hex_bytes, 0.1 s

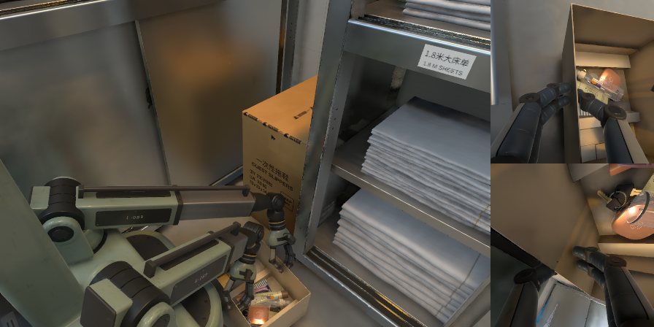R -34 1010 500, -24 73 -64, 90 41 14, 9, tips 0 -16 147, 12 8 145, -12 13 146. L 134 1011 639, 14 82 -55, -85 -19 -49, 2, tips 0 9 146, 12 -9 146, -12 -9 146. Camera 1133, 0 64 77, 100 0 0

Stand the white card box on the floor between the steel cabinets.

7C47DA7AD7D782181CD1B8007DB7FB80082480680082580182481978A800800800D0D8008588008007A480280079E801
